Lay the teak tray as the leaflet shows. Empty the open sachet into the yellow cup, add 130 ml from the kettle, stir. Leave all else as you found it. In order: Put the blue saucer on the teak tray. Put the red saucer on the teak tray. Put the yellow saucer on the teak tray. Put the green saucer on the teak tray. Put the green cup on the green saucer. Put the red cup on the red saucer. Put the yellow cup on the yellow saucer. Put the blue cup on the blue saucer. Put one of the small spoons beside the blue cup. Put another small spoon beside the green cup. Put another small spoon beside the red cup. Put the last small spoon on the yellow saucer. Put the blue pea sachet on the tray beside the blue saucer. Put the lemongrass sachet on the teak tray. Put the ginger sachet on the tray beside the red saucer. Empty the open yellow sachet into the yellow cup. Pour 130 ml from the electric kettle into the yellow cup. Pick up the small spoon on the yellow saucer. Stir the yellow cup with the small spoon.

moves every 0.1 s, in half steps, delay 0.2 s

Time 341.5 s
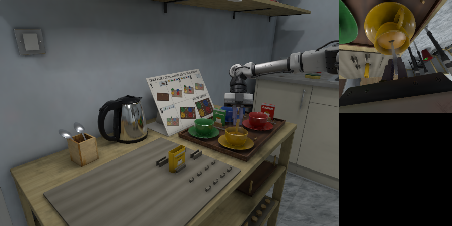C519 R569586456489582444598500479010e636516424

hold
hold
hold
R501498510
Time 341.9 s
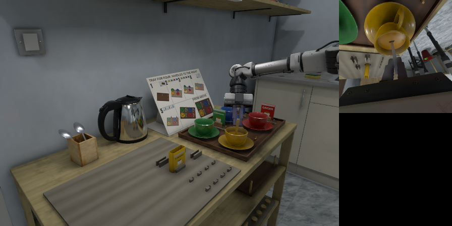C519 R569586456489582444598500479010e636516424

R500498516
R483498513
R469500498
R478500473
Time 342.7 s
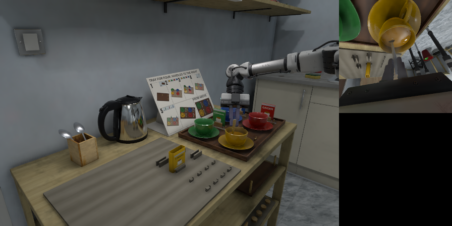C519 R566586453489582444598499480010e635516425

R512500547
R479500541
R457502519
R455500485
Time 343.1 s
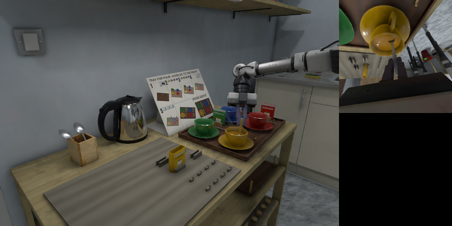C519 R573586457488582444598500479010e637516424

R472500461
R506498455
R534500466
R547500499
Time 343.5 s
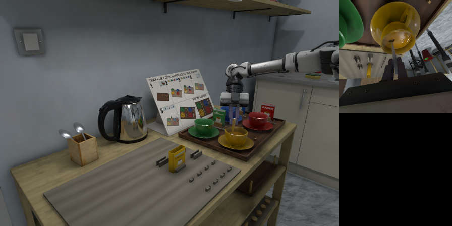C519 R565586456489582444598499480010e633517426

R539500528
R510500546
R479500543
R458500517
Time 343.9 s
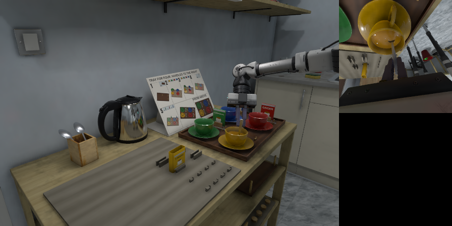C519 R573586454488582444598500479010e639516423

R454500487
R474500462
R504500454
R534500469
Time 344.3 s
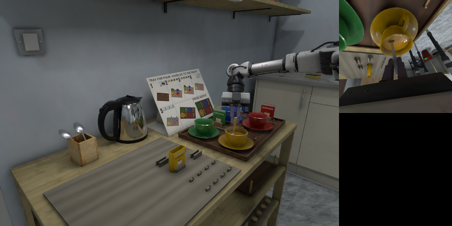C519 R566586458489582444598499480010e632517426

R549498496
R538500527
R512500547
R479502541
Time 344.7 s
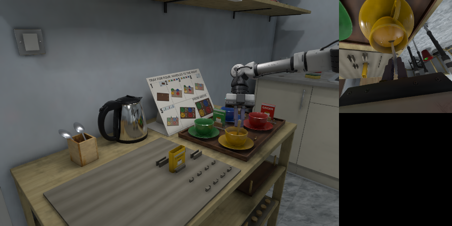C519 R571586452488582444598500479010e639515423

R456500520
R455500485
R472500461
R506500455
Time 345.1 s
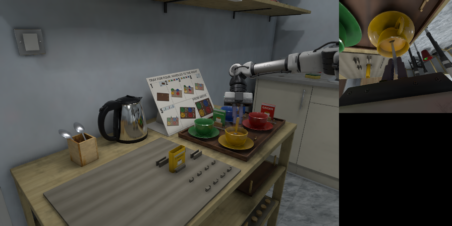C519 R569586459489582443598499480010e633517426

R535498467
R548498498
R539500528
R509502544
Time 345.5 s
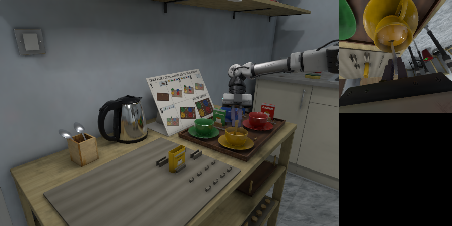C519 R568586452489582444598500479010e638516424

R479502543
R458500517
R454500487
R474500462
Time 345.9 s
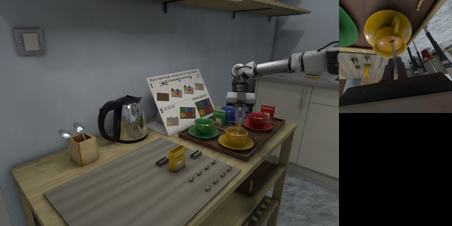C519 R571586459488582443598500479010e635517425

R504498454
R534498469
R549498496
R538500527
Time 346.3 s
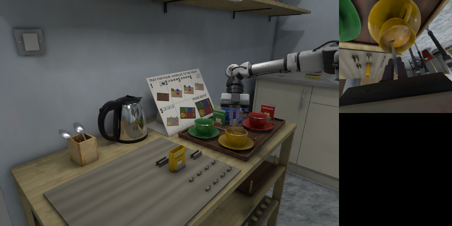C519 R566586453489582444598499480010e635516425

R512502547
R477502540
R456500520
R457500486
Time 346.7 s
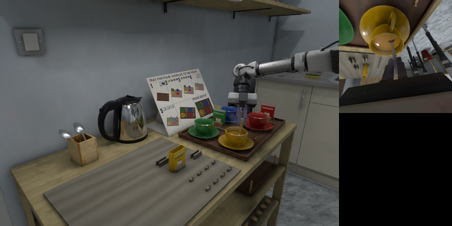C519 R573586457488582444598500479010e637516424

R474500462
R506500455
R534498466
R546498497
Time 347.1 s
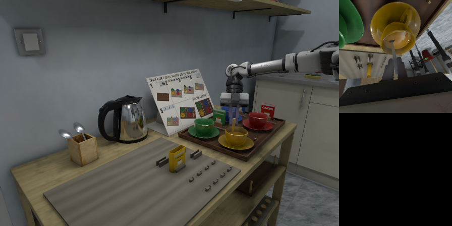C519 R565586456489582444598499480010e633517426

R539500528
R510500546
R479502543
R458500517
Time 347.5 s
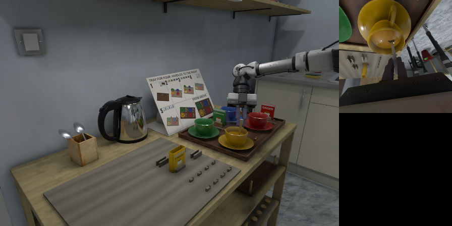C519 R573586454488582444598500479010e639516423

R454500487
R474500462
R502500453
R534500469
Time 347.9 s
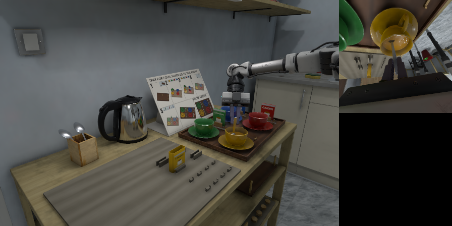C519 R566586458489582444598499480010e632517426

R549498496
R538498527
R512500547
R479502541
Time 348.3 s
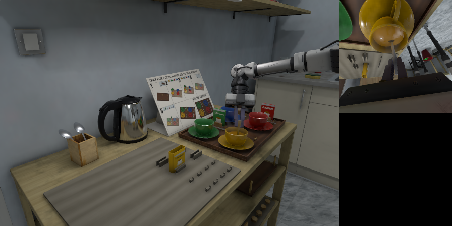C519 R571586452488582444598500479010e639516423

R456502520
R455500485
R472500461
R507498456
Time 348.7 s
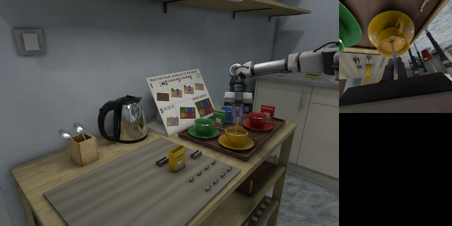C519 R569586459489582443598499480010e633517426

R535498467
R548498498
R541500524
R524500526
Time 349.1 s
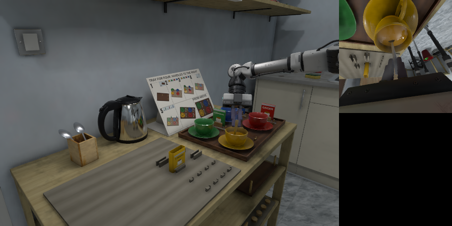C519 R568586452489582444598500479010e638516424

hold
R502500501
hold
hold
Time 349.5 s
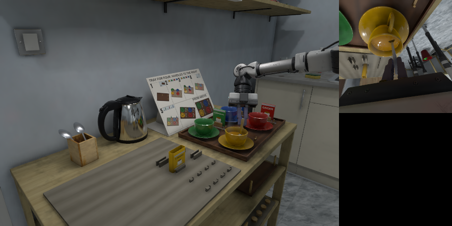C519 R574586455488582444598500479010e639516423

hold
R496500502
R484500519
R470500531
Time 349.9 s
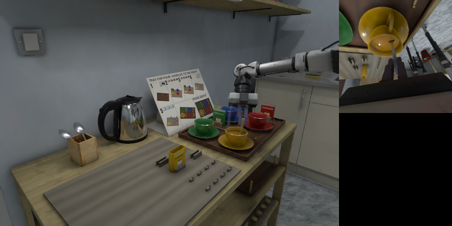C519 R574586456489582444598500479010e639516423

R456502516
R453502489
R476500463
R505498452
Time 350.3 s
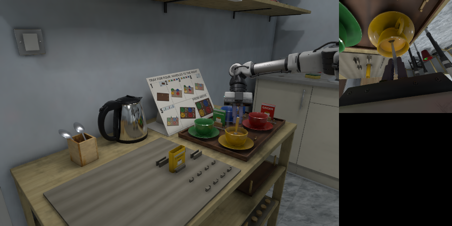C519 R569586459489582443598499479010e633517426

R534498469
R547498495
R537500528
R512500547
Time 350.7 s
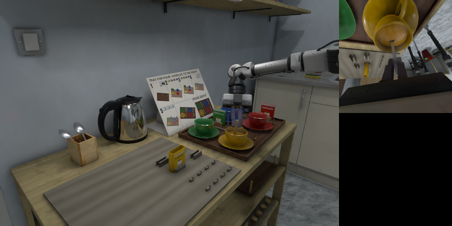C519 R568586452489582444598500479010e637516424

R479500541
R457502519
R457502486
R472500461
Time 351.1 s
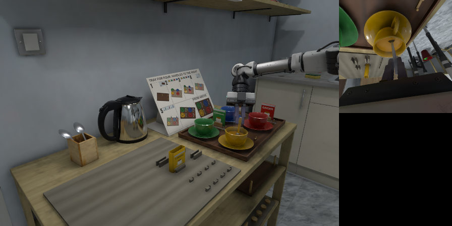C519 R571586459488582443598500479010e635517425

R506498455
R534498466
R548500498
R539500528
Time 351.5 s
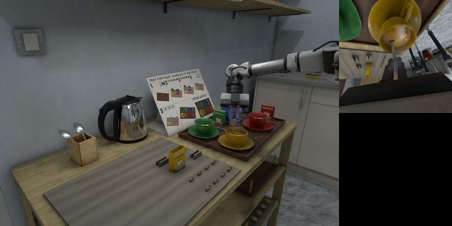C519 R566586453489582444598499480010e635516425

R510500546
R479500543
R458500517
R453500489
